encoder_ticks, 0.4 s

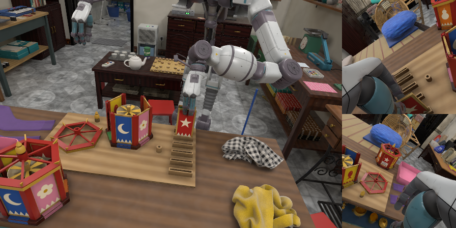R joints 67 84 -56 117 -108 58 -154, 603 -437 344, 0 0 -100, 98 18 0, 26, tips 22 35 153, 30 82 155, 6 81 154. L joints 52 39 -53 115 20 -95 73, 653 155 169, 0 0 -100, -94 -35 0, 0, tips 21 -46 152, 29 -66 154, 6 -67 154. Torso joints 550. Camera 1465 425 694, -77 -33 -54, -44 89 8
2812,3001,1414,3379,817,2703,297,26,22,35,153,30,82,155,6,81,154,2636,2491,1442,3355,2273,962,2876,0,21,-46,152,29,-66,154,6,-67,154,550

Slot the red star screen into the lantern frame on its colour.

2812,3001,1413,3377,818,2702,295,26,22,35,153,30,82,155,6,81,154,2720,2449,1467,3383,2331,845,2862,0,22,-58,148,29,-57,151,6,-64,152,550
